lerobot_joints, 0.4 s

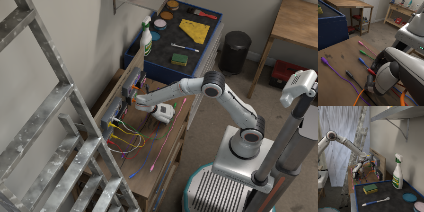R joints -8 38 96 -50 91 159, 569 -55 -2, 23 -28 -93, -92 -37 -11, 9, tips 25 44 154, 26 88 155, 9 62 105, -14 57 94, -30 56 84. Torso joints 517. Base. Camera 176 1174 1737, 20 -58 -79, -92 -38 5
{"j1.pos": -8.4, "j2.pos": 37.7, "j3.pos": 95.6, "j4.pos": -50.2, "j5.pos": 90.6, "j6.pos": 159.3, "grip.pos": 7, "thumb_x.pos": 24.5, "thumb_y.pos": 44.2, "thumb_z.pos": 154.4, "index_x.pos": 25.5, "index_y.pos": 87.8, "index_z.pos": 154.5, "middle_x.pos": 8.6, "middle_y.pos": 61.6, "middle_z.pos": 105.2, "ring_x.pos": -14.1, "ring_y.pos": 57.0, "ring_z.pos": 94.0, "little_x.pos": -30.1, "little_y.pos": 55.6, "little_z.pos": 84.5, "t1.pos": 517.1, "forward.pos": 0.0, "left.pos": 0.0, "turn_left.pos": 0.0}

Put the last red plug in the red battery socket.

{"j1.pos": -8.4, "j2.pos": 38.0, "j3.pos": 95.6, "j4.pos": -49.9, "j5.pos": 89.9, "j6.pos": 159.7, "grip.pos": 2, "thumb_x.pos": 24.6, "thumb_y.pos": 49.9, "thumb_z.pos": 154.5, "index_x.pos": 25.6, "index_y.pos": 85.6, "index_z.pos": 156.6, "middle_x.pos": 8.5, "middle_y.pos": 62.1, "middle_z.pos": 104.9, "ring_x.pos": -14.3, "ring_y.pos": 56.9, "ring_z.pos": 94.2, "little_x.pos": -29.6, "little_y.pos": 55.6, "little_z.pos": 84.6, "t1.pos": 516.7, "forward.pos": 0.2, "left.pos": 0.0, "turn_left.pos": 0.0}
